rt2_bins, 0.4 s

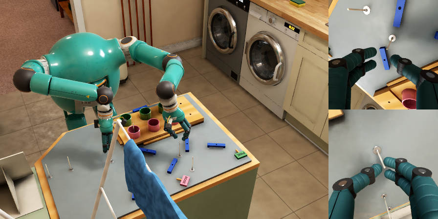R 574 -73 90, 20 -13 -97, 95 -23 22, 2, tips 0 -10 145, 12 9 147, -12 9 147. L 680 209 127, 12 20 -97, -68 -69 -23, 21, tips 0 20 146, 12 -18 147, -12 -19 146. Base. Camera 1627 -313 1120, -71 34 -62, 45 89 -2

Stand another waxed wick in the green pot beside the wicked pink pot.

0 128 128 123 128 128 128 255 128 129 127 128 126 127 128 127 128 128 128 128 128 128 128 211 128 128 128 128 128 128 128 128 128 128 128 128
